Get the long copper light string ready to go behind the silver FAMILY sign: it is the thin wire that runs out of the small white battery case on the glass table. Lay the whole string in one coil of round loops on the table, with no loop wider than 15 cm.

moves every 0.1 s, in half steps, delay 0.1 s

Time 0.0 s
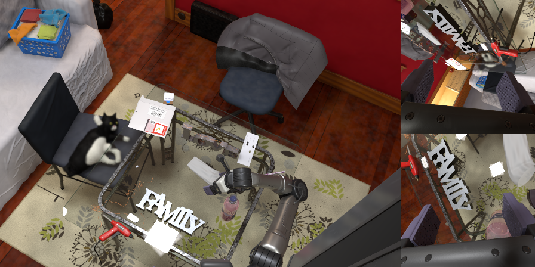C559 R532865406448583521567524570094e620878405 L465865315514577562407531482094e432871221

hold
R500496500 L500496500
R500486500e500486500 L500486500e500486500
R500470500e500470500 L500470500e500470500
R500456500e500456500 L500456500e500458500
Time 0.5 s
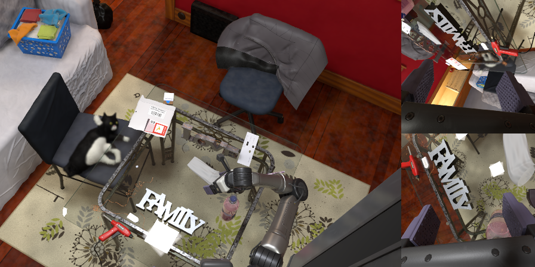C559 R532862406448583521567524570094e620874405 L465862315514577562407531482094e432868221

R500446500e498448503 L500448500e499450502
R500450500e499452502 L500450500e499452502
R500454500e500456500 L500454500e499456502
R500458500e500458500 L500458500e500456500
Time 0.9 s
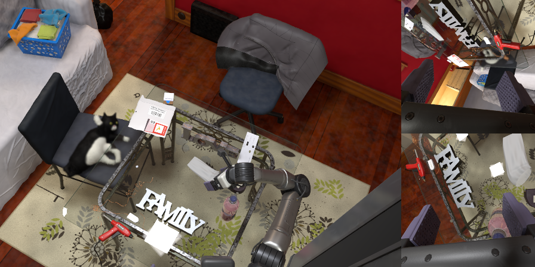C559 R532851406448583521567524570094e620864405 L465851315514577562407531482094e432858222

R500458500e500458500 L500458500e500458500
R500458500e500458500 L500456500e500458500
R500458500e500456500 L500456500e500456500
R500458500e500458500 L500460500e500458500
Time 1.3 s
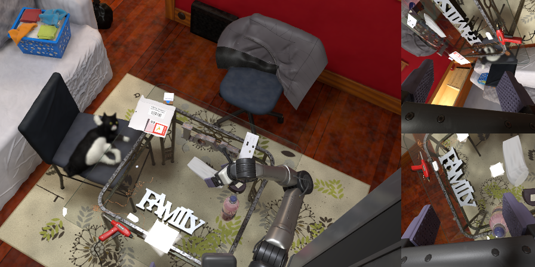C559 R532842406448583521567524570094e620855405 L465842315514577562407531482094e432849222

R500462500e500460500 L500462500e501460498
R500464500e501462498 L500462500e500462500
R500472500e502470497 L500470500e502468497
R500482500e500482496 L500484500e502480497
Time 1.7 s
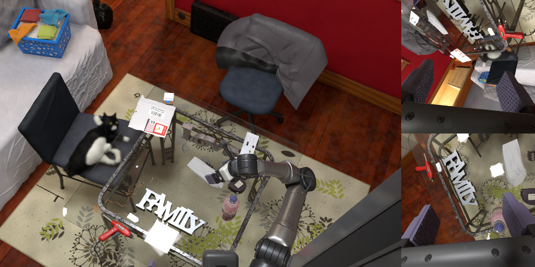C559 R532834406448583521567524570094e620847405 L465835315514577562407531482094e432841221

hold
hold
hold
hold
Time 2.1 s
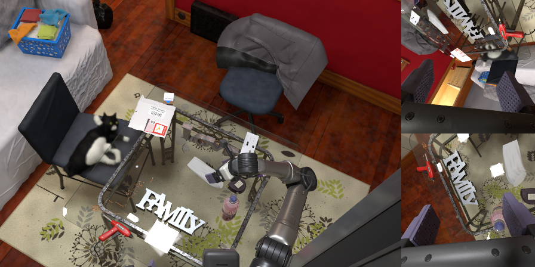C559 R532834406448583521567524570094e620847405 L465834315514577562407531482094e432841221

hold
B500496500
R500500500 B500486500
B500472500
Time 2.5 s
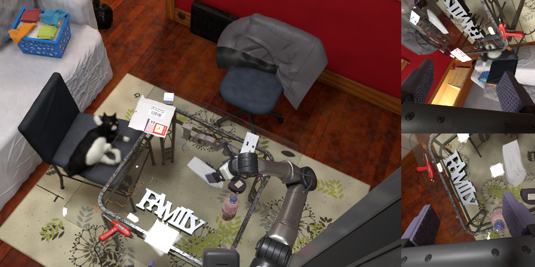C559 R533834407448583521567525570094e621847406 L466834316513577562407531482094e433840223

B500459500
B500448500
B500441500
B500436500
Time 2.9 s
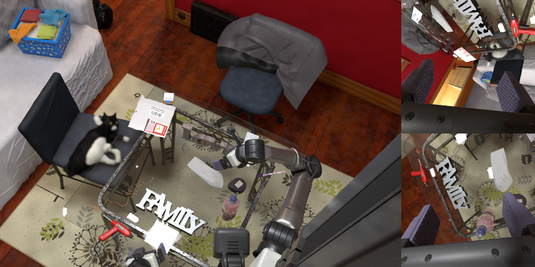C559 R543834426448583521567524570094e630847424 L475834335514577562407531482094e443841241

B500435500
B500436500
B500440500
B500447500
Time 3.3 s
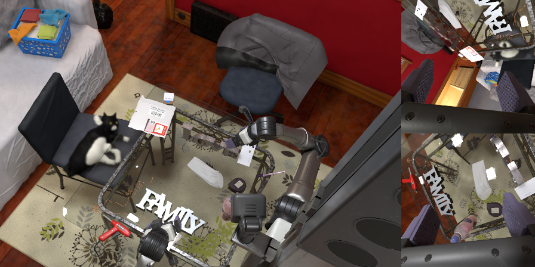C559 R555834450448583521567524570094e643847448 L488834359514577562407531482094e455840265

B500457500
B500469500
B500482500
hold
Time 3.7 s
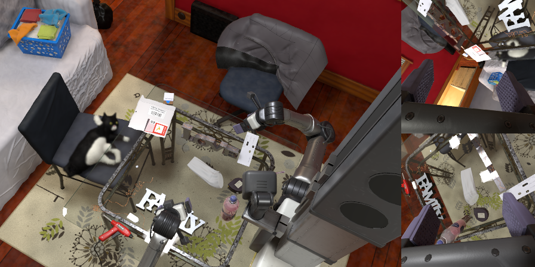C559 R562834463448583521567524570094e649847461 L495834372514577562407531482094e462840277

hold
hold
hold
hold
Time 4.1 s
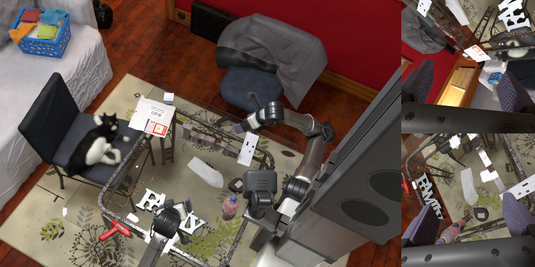C559 R562834462448583521567525570094e649847461 L494834371514577562407531482094e462840277

hold
hold
hold
L499498502
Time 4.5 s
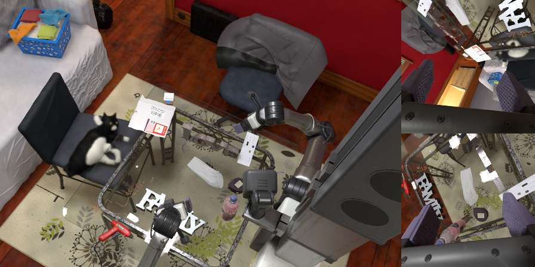C559 R562834463448583521567524570094e649847461 L494834371514577562407531482094e462840277

L495492509505496499500
L485482517513490498500
L478472526518486497500e498496499
L468458535525480496500e499492502
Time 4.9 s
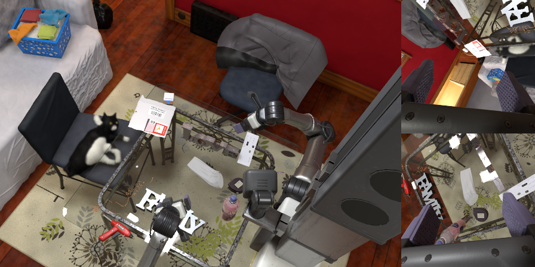C559 R562834463448583521567524570094e649847461 L492831375511572569408534479094e462840278

L459444541533476496500e500492504
L453430544541474494500e500492504
L446416545546472492500e498492503
L438400542552472494500e498490503
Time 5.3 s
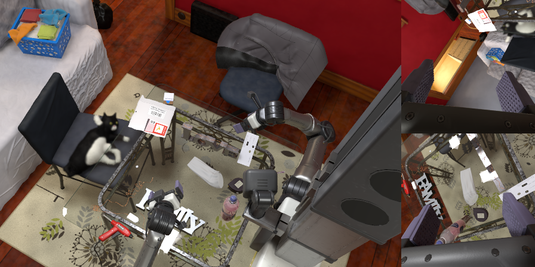C559 R562834463448583521567524570094e649847461 L482817384499550586415544473094e461838279

L435384536560474493500e499490506
L431370527566476495500e499490506
L434360514571478498500e499490506
L440350499573484501500e499488506
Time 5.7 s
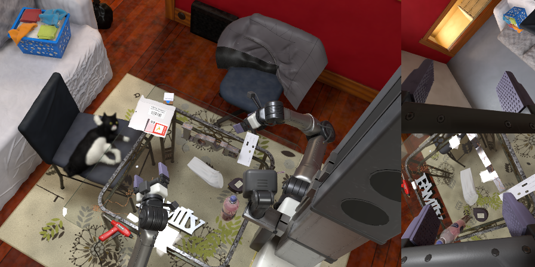C559 R562834463448583521567524570094e649847461 L468790389483507598420558482094e461836280

L449348484573492506500e499488506
L458348468573498510500e499490506
L473354456570504516500e499488506
L487366448566508522500e499488513
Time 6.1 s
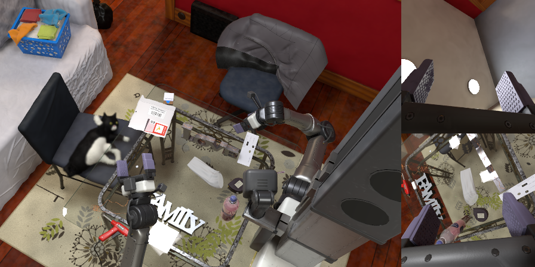C559 R562834463448583521567524570094e649847461 L459759384483457589417554510094e460832281

L501382443557514529500e499486513
L513400443547518535500e499488509
L524420447537520540500e500488512
L529442454526522543500e500488512
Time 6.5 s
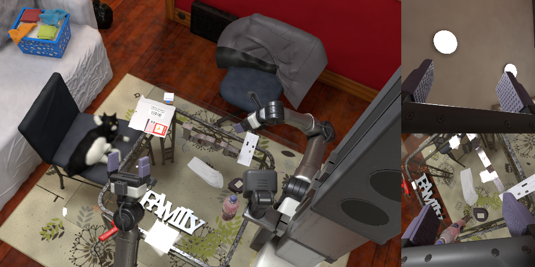C559 R562834463448583521567524570094e649847461 L461738372507428569410525535094e460829283

L530464464513520545500e500488512
L529484475500518544500e499484509
L523502485489514542500e500486504
L515516495481512540500e500486507
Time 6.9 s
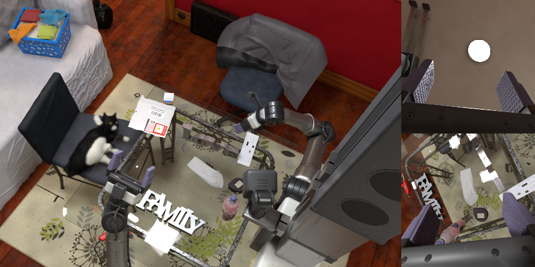C559 R562834463448583521567524570094e649847461 L467734367538434565412496547094e460826284

L505526503472508535500e501488510
L495536509467504529500e500488507
L485540510464500525500e501486503
L479542508464496521500e500486500
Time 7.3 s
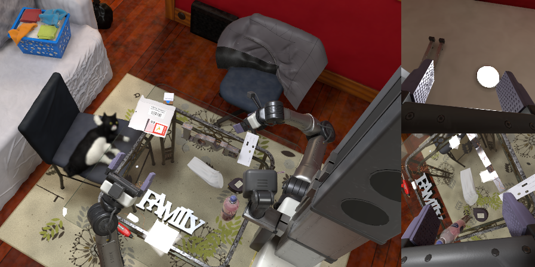C559 R562834463448583521567524570094e649847461 L467741368552460575416489553094e460823286

L474540508462494517500e500486504
L473542507463492511500e500492504
L474536505467492508500e501490503
L475532504473492507500e501494503
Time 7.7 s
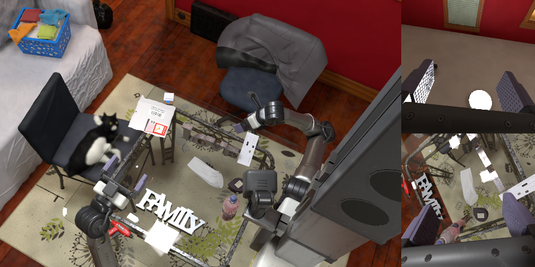C559 R562834463448583521567524570094e649847461 L461749369551486585414494551094e460821287

L477526500476492505500e501494503
L481520500481492500500e500496500
L487514499486494501500e501498498
L493506500
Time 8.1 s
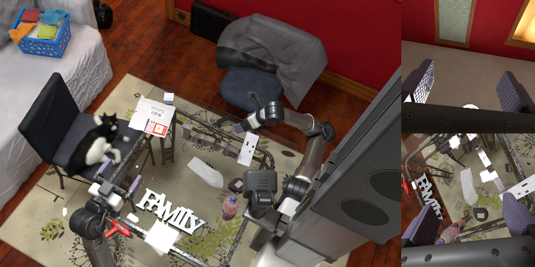C559 R562834463448583521567524570094e649847461 L457753369546499589411500546094e460820287

L497504501
hold
hold
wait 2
R496502502
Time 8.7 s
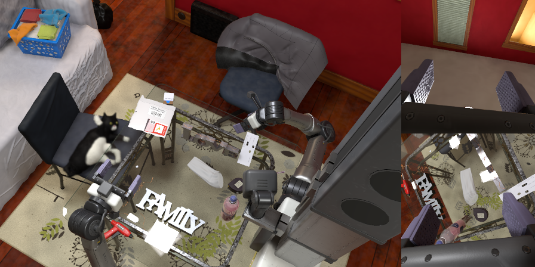C559 R562834463448583521567524570094e649847461 L457754369546500589411500546094e460820287

R494506506497500501500
R490512508496502502500e494514499
R486518512494502503500e489522498
R479522516492502505500e485524498
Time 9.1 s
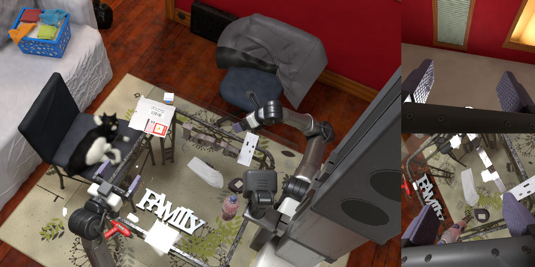C559 R560836464447582519567527569094e648849461 L457754369546500589411500546094e460820287

R474526517492502505500e482526499
R468532518491502504500e479528499
R464538518491502504500e475530499
R457544519490502506500e470534499
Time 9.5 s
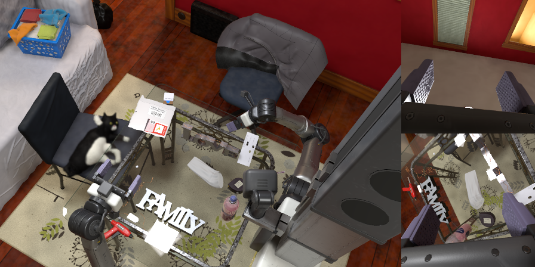C559 R553843468445582515567534566094e644854461 L457754369546500589411500546094e460820287

R449548516490500506500e463538499
R442552515491498504500e458538501
R434556510491498504500e452536499
R427560506491498504500e447536499
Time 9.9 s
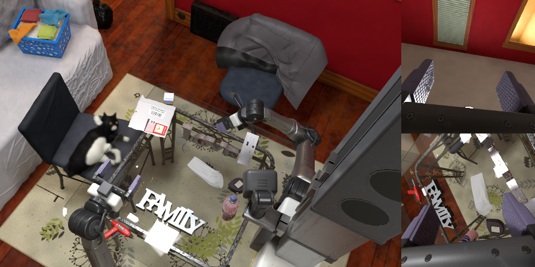C559 R541854471442581508566540564094e635862461 L457754369546500589411500546094e460820287

R420562497492496502500e442534500
R413564490495494501500e434532501
R408562483498492499500e430528501
R405562476501490498500e427522499
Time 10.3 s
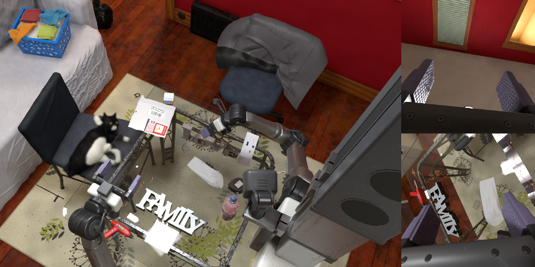C559 R523867469442581502563543565094e622869461 L457754369546500589411500546094e460820287

R403560468503488499500e427516499
R404558462505486499500e424512499
R404554458508486498500e422506498
R406548454511484497500e422500498
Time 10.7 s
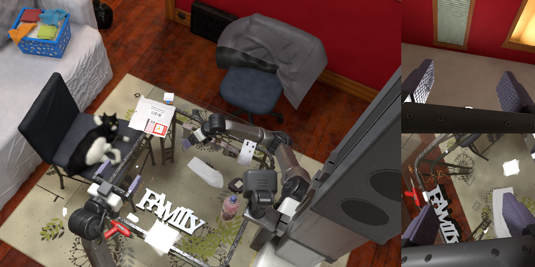C559 R503879462443582500557540572094e605871460 L457754369546500589411500546094e460820287

R409542453515484497500e423494496
R416540453518484497500e425490497
R424536455518484497500e429486495
R429530458518484497500e433482495
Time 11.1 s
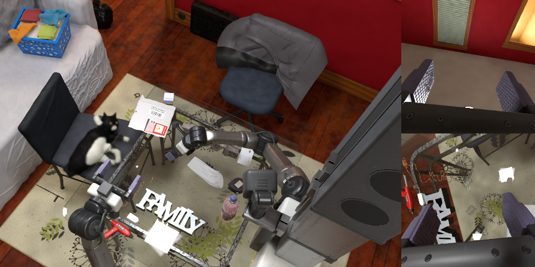C559 R485888452445584503549529582094e589869459 L457754369546500589411500546094e460820287

R435524461520484498500e438478496
R443522466522484499500e443480494
R450518471522484499500e449478496
R458514477520486498500e455478494
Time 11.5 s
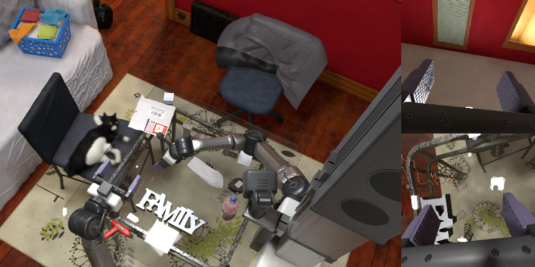C559 R473893445446584509539515591094e577865458 L457754369546500589411500546094e460820287

R462510482517490498500e459478494
R469508486516492500500e468480495
R477506489514492499500e474484496
R483504493512494500500e480488498
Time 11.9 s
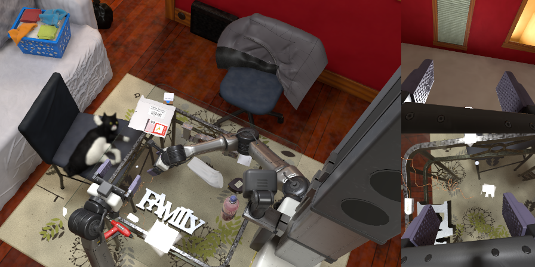C559 R466895441446582516532503595094e570861457 L457754369546500589411500546094e460820287

R487502495507496500500e487490499
R492502498504496500500
hold
hold
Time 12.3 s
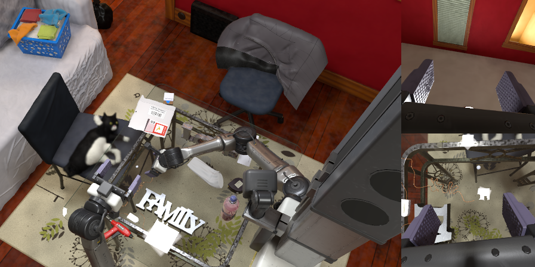C559 R464895441445582517530500595094e568859457 L457754369546500589411500546094e460820287

hold
hold
R500500500498504499460
R500504500497510498460
R498508499493516496460
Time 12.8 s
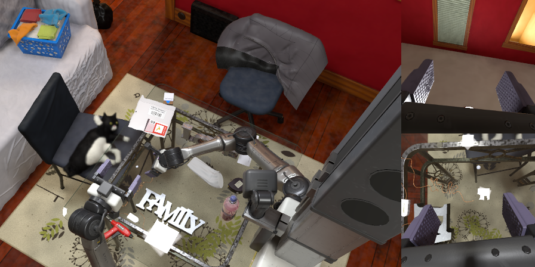C559 R464895441446582518532500595094e567860456 L457754369546500589411500546094e460820287

R498512499491524495500
R499512502491530492460
R499514502491532492460
R497514501488532493460
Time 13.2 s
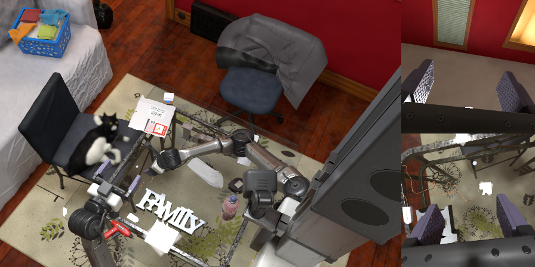C559 R464898441453586522548504587069e563861453 L457754369546500589411500546094e460820287

R498516499488534493466
R500516500489534491500
R499516502489534491500
R499514502488536493500
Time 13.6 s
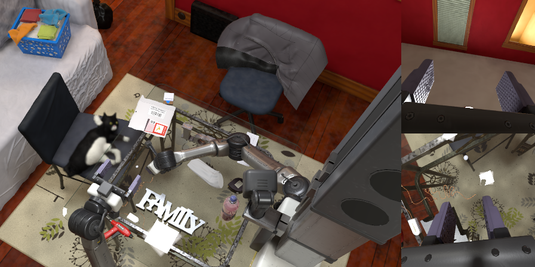C559 R464901441464590524568508573033e559863449 L457754369546500589411500546094e460820287

R498514499488534493500
R498516499489534491500
R498516499489534491500
R498514499488534493500
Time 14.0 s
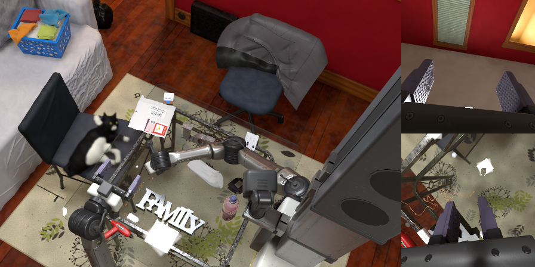C559 R463904441476594524585509552030e554864445 L457754369546500589411500546094e460820287

R498514499490534494500
R498514499491534492500
R498514499489534491500
R498514499488534493500
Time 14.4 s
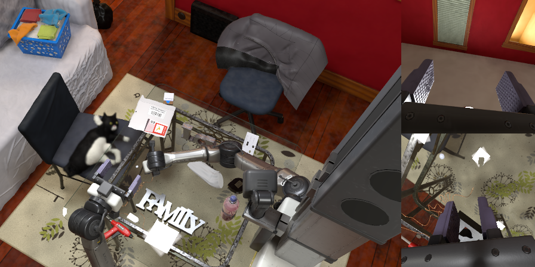C559 R463907441487597521596507529030e550865440 L457754369546500589411500546094e460820287

R498516499488534493500
R498516496488534493500 L500500500
R498516496488534493500
R498520496490530494500
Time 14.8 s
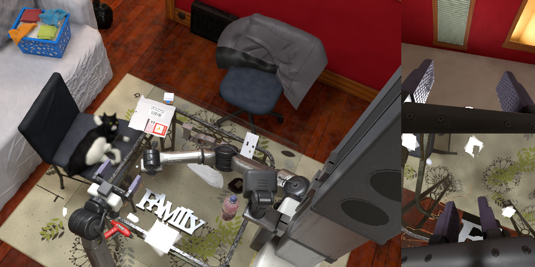C559 R463911440496599514600503503030e545865436 L457754369546500589411500546094e460820287

R499528497489528496500
R499538495489524498500
R499544495488522500500
R497546494490518501500
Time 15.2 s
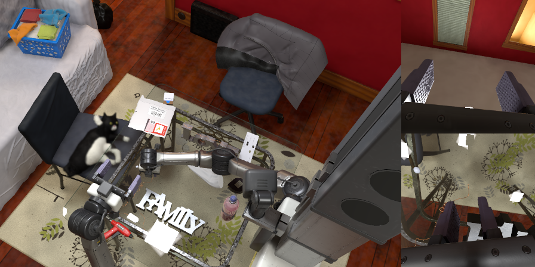C559 R462917439501600507599500484030e543866432 L457754369546500589411500546094e460820287

R499544495492516502500
R499532495494512503500
R501518498495508501500
R499506502
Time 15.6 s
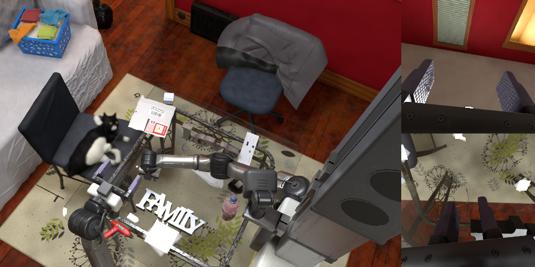C559 R462925438500600500596500473030e542868429 L457754369546500589411500546094e460820287

R499502502
hold
hold
hold
R502504501
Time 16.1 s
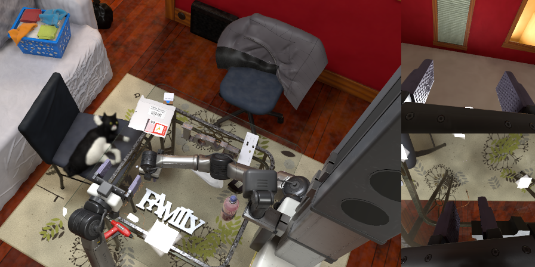C559 R462926438500600500596500473030e542868429 L457754369546500589411500546094e460820287

R502510501
R502512501
R502510501
R499510502
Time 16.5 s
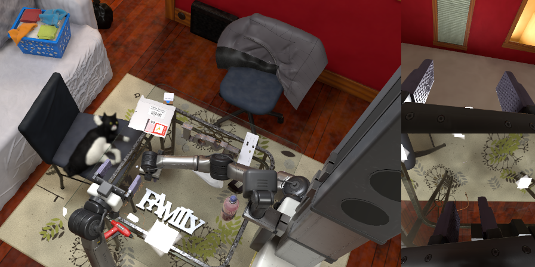C559 R462928439500600500596499473030e542869428 L457754369546500589411500546094e460820287

R499510502
R500510500
R501510498
R501510498
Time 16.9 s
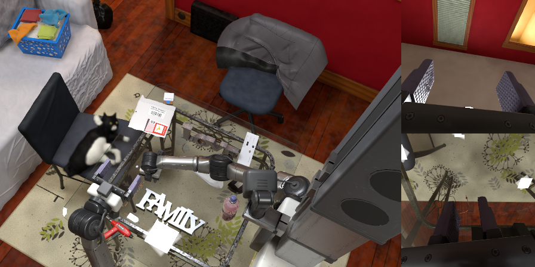C559 R462930439500600500596499473030e542869427 L457754369546500589411500546094e460820287

R500510500
R500510500
R500508500
R500508500
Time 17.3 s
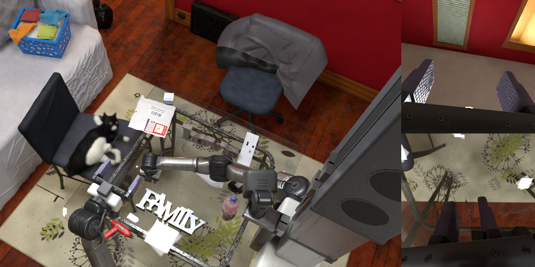C559 R462932439500600500596500473030e541869427 L457754369546500589411500546094e460820287

R500510500
R500510500
R500510500
R500510500
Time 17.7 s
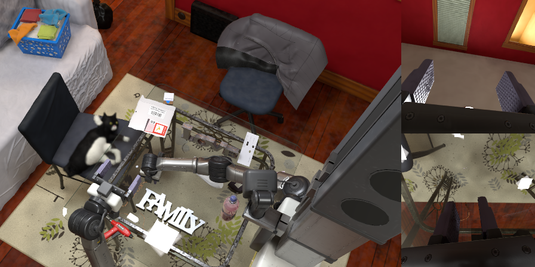C559 R462933439500600500596500473030e541869426 L457754369546500589411500546094e460820287

R500500500
hold
hold
hold
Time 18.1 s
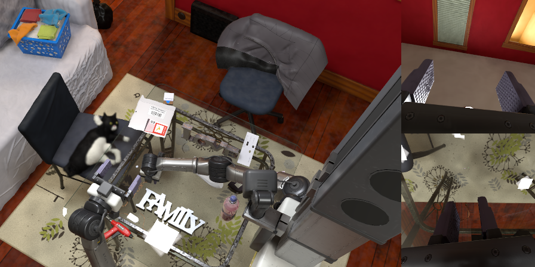C559 R462933439500600500596500473030e541869426 L457754369546500589411500546094e460820287

hold
hold
R500500500500500500470
hold
hold
R500502500
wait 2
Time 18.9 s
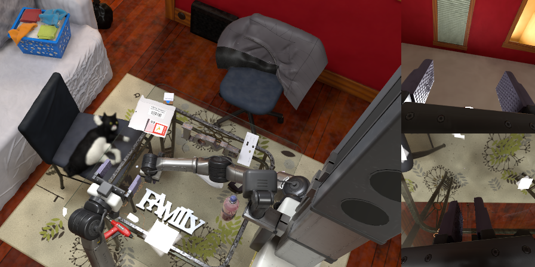C559 R462933439500600500596500473012e540869426 L457754369546500589411500546094e460820287

hold
hold
hold
hold
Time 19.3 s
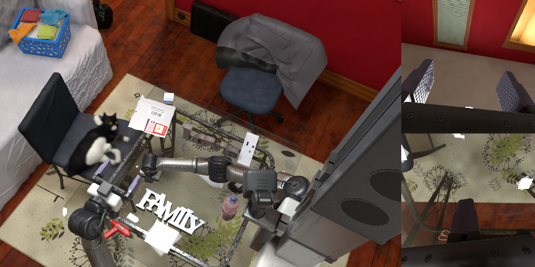C559 R462933439500600500596500473000e540869426 L457754369546500589411500546094e460820287

R500488500500498500500
R498472499503496499500
R493440500507490500500
R490416501510484499500
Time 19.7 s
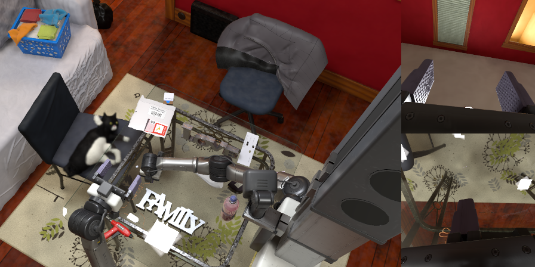C559 R462930438501600501597500475000e541868428 L457754369546500589411500546094e460820287

R488402500510480499500
R489404498512478500500
R489412496512472503500
R488424493513468505500
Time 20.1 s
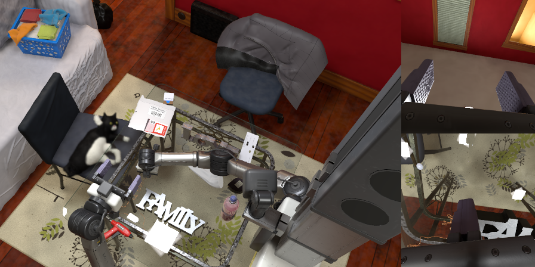C559 R459910438499600510599502490000e542862434 L457754369546500589411500546094e460820287

R489434491512468507500
R490442489511468509500
R492442490511466509500
R490442489511466509500
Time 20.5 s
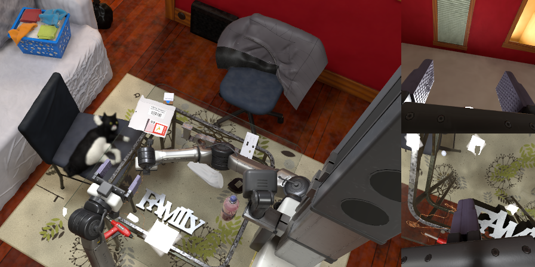C559 R457896436490598517599507514000e543858438 L457754369546500589411500546094e460820287

R489440491511466509500
R489442491511466509500
R488440488511466509500
R488440488513466510500
